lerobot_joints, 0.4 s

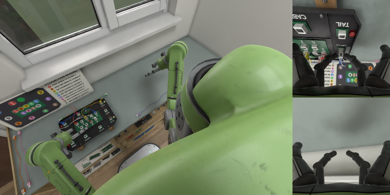R joints 39 -13 46 96 60 -128 -66, 473 -435 150, 49 -9 -87, 18 98 0, 126, tips 18 -98 131, 18 103 128, -18 21 146, -18 -21 147. L joints 8 -29 29 114 36 -102 -66, 455 229 47, 51 -1 -86, 0 100 -1, 126, tips 18 98 131, 18 -104 128, -18 -17 147, -18 15 146. Torso joints 640. Base. Camera 84 -40 730, 39 -29 -87, -60 -80 0
{"right_j1.pos": 38.8, "right_j2.pos": -12.7, "right_j3.pos": 46.3, "right_j4.pos": 96.0, "right_j5.pos": 60.1, "right_j6.pos": -128.1, "right_j7.pos": -66.3, "right_grip.pos": 100, "right_thumb_x.pos": 18.3, "right_thumb_y.pos": -98.5, "right_thumb_z.pos": 130.8, "right_index_x.pos": 18.4, "right_index_y.pos": 103.5, "right_index_z.pos": 128.0, "right_middle_x.pos": -18.4, "right_middle_y.pos": 21.0, "right_middle_z.pos": 146.2, "right_ring_x.pos": -18.4, "right_ring_y.pos": -21.2, "right_ring_z.pos": 146.6, "left_j1.pos": 8.0, "left_j2.pos": -28.8, "left_j3.pos": 29.4, "left_j4.pos": 113.7, "left_j5.pos": 36.1, "left_j6.pos": -101.6, "left_j7.pos": -65.7, "left_grip.pos": 100, "left_thumb_x.pos": 18.4, "left_thumb_y.pos": 98.3, "left_thumb_z.pos": 130.6, "left_index_x.pos": 18.4, "left_index_y.pos": -104.0, "left_index_z.pos": 127.9, "left_middle_x.pos": -18.4, "left_middle_y.pos": -16.7, "left_middle_z.pos": 146.6, "left_ring_x.pos": -18.4, "left_ring_y.pos": 14.9, "left_ring_z.pos": 146.3, "t1.pos": 640.5, "forward.pos": 0.0, "left.pos": 0.0, "turn_left.pos": 0.0}

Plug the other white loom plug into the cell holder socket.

{"right_j1.pos": 38.8, "right_j2.pos": -12.7, "right_j3.pos": 46.3, "right_j4.pos": 96.0, "right_j5.pos": 60.1, "right_j6.pos": -128.0, "right_j7.pos": -66.3, "right_grip.pos": 100, "right_thumb_x.pos": 18.3, "right_thumb_y.pos": -98.5, "right_thumb_z.pos": 130.8, "right_index_x.pos": 18.4, "right_index_y.pos": 103.5, "right_index_z.pos": 128.0, "right_middle_x.pos": -18.4, "right_middle_y.pos": 21.3, "right_middle_z.pos": 146.3, "right_ring_x.pos": -18.4, "right_ring_y.pos": -21.8, "right_ring_z.pos": 146.8, "left_j1.pos": 8.2, "left_j2.pos": -28.6, "left_j3.pos": 30.6, "left_j4.pos": 114.0, "left_j5.pos": 37.2, "left_j6.pos": -103.7, "left_j7.pos": -65.7, "left_grip.pos": 100, "left_thumb_x.pos": 18.4, "left_thumb_y.pos": 98.3, "left_thumb_z.pos": 130.5, "left_index_x.pos": 18.4, "left_index_y.pos": -103.9, "left_index_z.pos": 128.0, "left_middle_x.pos": -18.4, "left_middle_y.pos": -17.1, "left_middle_z.pos": 145.8, "left_ring_x.pos": -18.4, "left_ring_y.pos": 14.8, "left_ring_z.pos": 146.4, "t1.pos": 640.5, "forward.pos": 0.0, "left.pos": -0.1, "turn_left.pos": 0.0}
